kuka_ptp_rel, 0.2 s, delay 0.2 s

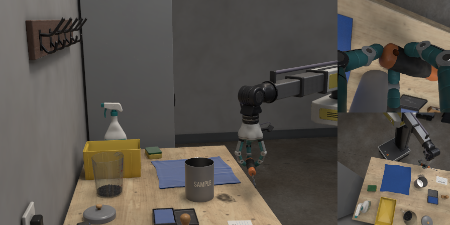R joints -82 148 148 0 -90 -44, 155 727 124, 0 0 -100, -58 81 0, 32, tips 0 -23 145, 22 12 146, -21 12 146. Torso joints 790. Camera -578 2036 648, 63 -74 -22, -76 -65 -2

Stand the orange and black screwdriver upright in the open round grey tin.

PTP_REL {A1 0.01, A2 -0.2, A3 -0.2, A4 0.08, A5 0.09, A6 -0.01}
GRIP(17.4)
SET_torso({t1 20.0})
